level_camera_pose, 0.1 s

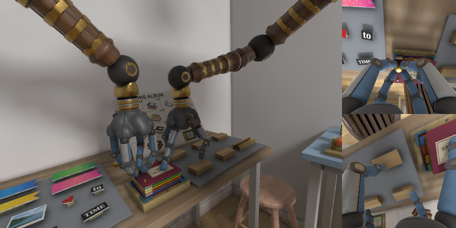R 34 266 573, 1 100 2, -85 0 53, 105, tips 0 -63 179, 146 0 157, 0 62 179, -146 0 158. L -122 241 438, 0 100 0, 10 0 99, 18, tips 0 19 177, 20 0 177, 0 -19 177, -18 1 178. Base. Camera 1125, -2 19 98, 100 8 0
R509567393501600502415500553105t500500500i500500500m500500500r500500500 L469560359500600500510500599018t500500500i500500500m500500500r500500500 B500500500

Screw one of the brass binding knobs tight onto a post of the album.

R509567394503600504415500553106i490500508r500500501 L469560359500600500510500599020t500501500i501500500m500499500r499500500
